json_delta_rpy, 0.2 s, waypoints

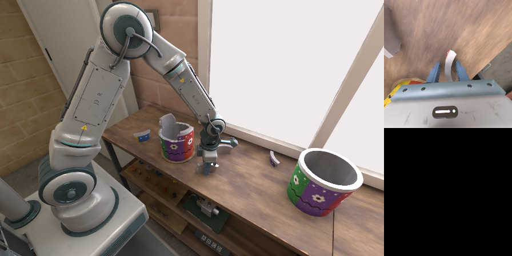R 435 -183 22, -6 5 -100, -78 -63 1, 38. Camera 35 -432 579, 63 50 -60, 61 -80 -2

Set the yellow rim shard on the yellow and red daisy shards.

{"arm": {"position": {"x": 0.6, "y": -0.6, "z": -1.2}}}
